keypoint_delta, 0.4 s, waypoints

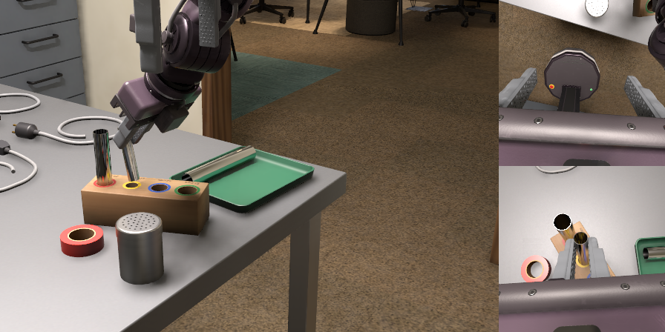R -171 352 933, -52 74 42, 63 0 78, 15. L -69 170 714, 0 100 0, 41 0 91, 110. Camera 482, 0 39 92, 100 0 0

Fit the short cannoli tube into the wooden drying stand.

R498504498509501513491501490 L500500500499500499499500499
